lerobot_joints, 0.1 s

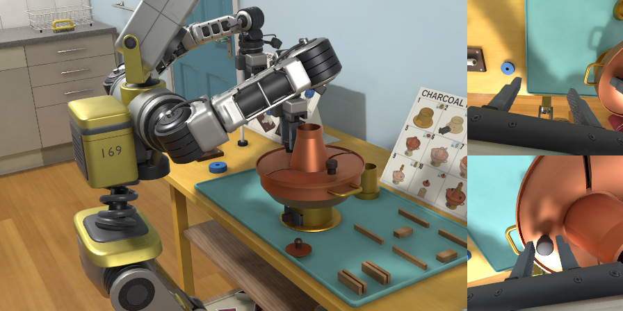R joints 116 18 -108 100 -67 77 77, 399 -24 187, 0 0 -100, -2 -100 0, 36. L joints 107 45 -83 106 -72 105 -121, 400 176 269, 0 0 -100, -10 -100 0, 79. Torso joints 377. Base. Camera -314 -1312 712, 37 86 -35, 91 -42 -6
{"right_j1.pos": 115.8, "right_j2.pos": 17.6, "right_j3.pos": -107.7, "right_j4.pos": 100.0, "right_j5.pos": -66.8, "right_j6.pos": 77.4, "right_j7.pos": 77.3, "right_grip.pos": 33, "left_j1.pos": 107.0, "left_j2.pos": 45.0, "left_j3.pos": -82.8, "left_j4.pos": 106.4, "left_j5.pos": -72.5, "left_j6.pos": 104.6, "left_j7.pos": -120.9, "left_grip.pos": 71, "t1.pos": 376.9, "forward.pos": 0.0, "left.pos": 0.0, "turn_left.pos": 0.0}

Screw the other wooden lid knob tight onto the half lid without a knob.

{"right_j1.pos": 113.8, "right_j2.pos": 18.1, "right_j3.pos": -105.5, "right_j4.pos": 100.0, "right_j5.pos": -68.7, "right_j6.pos": 79.2, "right_j7.pos": 52.0, "right_grip.pos": 33, "left_j1.pos": 106.9, "left_j2.pos": 45.0, "left_j3.pos": -82.8, "left_j4.pos": 106.5, "left_j5.pos": -72.5, "left_j6.pos": 104.6, "left_j7.pos": -120.9, "left_grip.pos": 71, "t1.pos": 377.5, "forward.pos": 0.0, "left.pos": 0.0, "turn_left.pos": 0.0}
